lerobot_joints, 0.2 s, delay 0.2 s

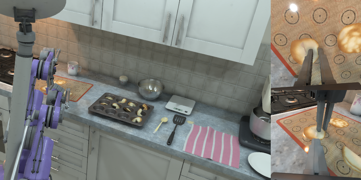R joints -76 66 103 27 29 140, 118 736 930, -6 90 -43, 100 7 0, 0. L joints 76 47 98 9 87 -135, 133 824 915, 2 1 -100, 86 51 2, 14. Torso joints 275. Camera -83 -917 1792, 40 80 -44, 91 -38 13
{"right_j1.pos": -75.5, "right_j2.pos": 65.6, "right_j3.pos": 102.8, "right_j4.pos": 27.4, "right_j5.pos": 29.1, "right_j6.pos": 140.1, "right_grip.pos": 0, "left_j1.pos": 76.2, "left_j2.pos": 47.0, "left_j3.pos": 98.0, "left_j4.pos": 9.1, "left_j5.pos": 87.1, "left_j6.pos": -135.4, "left_grip.pos": 18, "t1.pos": 275.4}

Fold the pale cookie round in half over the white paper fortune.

{"right_j1.pos": -75.5, "right_j2.pos": 65.9, "right_j3.pos": 102.7, "right_j4.pos": 27.3, "right_j5.pos": 29.1, "right_j6.pos": 140.2, "right_grip.pos": 0, "left_j1.pos": 77.0, "left_j2.pos": 45.2, "left_j3.pos": 100.3, "left_j4.pos": 10.9, "left_j5.pos": 85.6, "left_j6.pos": -136.3, "left_grip.pos": 11, "t1.pos": 275.2}
